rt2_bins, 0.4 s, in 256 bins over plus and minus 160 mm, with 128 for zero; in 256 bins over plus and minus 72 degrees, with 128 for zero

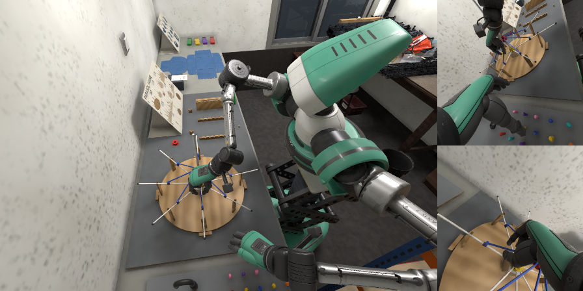R 521 103 139, 6 -2 -100, 99 -8 6, 5, tips 15 33 124, 16 61 125, 7 43 73, -10 40 65, -21 40 58. L 379 349 177, 0 1 -100, -57 82 1, 96, tips 15 12 123, 21 -106 124, 4 -106 125, -12 -107 122, -28 -104 102. Base. Camera 494 516 826, -8 -68 -73, -99 14 -2

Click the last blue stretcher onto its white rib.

0 125 130 139 130 129 124 242 128 127 128 128 128 128 128 128 128 128 128 128 128 127 128 128 128 128 128 128 128 0 128 128 128 128 128 128 128 128 128 128 128 128 128 128 128 128 128 128
